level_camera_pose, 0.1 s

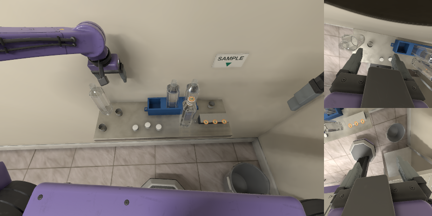R 378 304 196, 0 100 0, 100 0 -5, 94. L -195 447 413, 0 98 22, 100 -1 4, 78. Base. Head 3 59. Camera 705, 0 85 52, 100 0 0
R594576299500600500600500495094 L451612353500598522600499504078 B500500500 E500500

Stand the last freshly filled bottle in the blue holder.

L434613352499598522600500504078
